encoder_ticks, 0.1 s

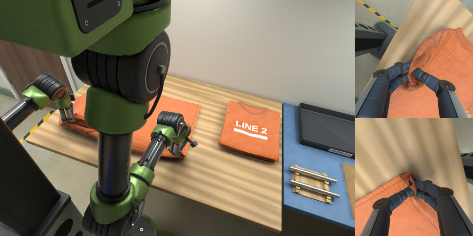R joints 3 -26 122 -13 -61 -160, 342 -258 66, -7 0 -100, -93 36 6, 0, tips 0 -6 143, 12 8 145, -12 9 145. L joints -10 -35 137 -26 -73 -138, 290 228 130, -3 0 -100, 86 51 -2, 0, tips 0 6 142, 12 -10 145, -12 -9 145. Torso joints 710. Base. Camera -186 -394 843, 67 19 -72, 33 -94 6
2084,1749,3431,1895,1351,232,0,0,-6,143,12,8,145,-12,9,145,1929,1648,3602,1751,1222,480,0,0,6,142,12,-10,145,-12,-9,145,710,0,0,2048

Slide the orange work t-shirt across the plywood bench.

2082,1793,3404,1902,1286,218,0,0,9,134,12,-6,139,-12,-4,139,1953,1715,3565,1777,1172,431,0,0,-9,134,12,4,139,-12,4,139,710,0,0,2048
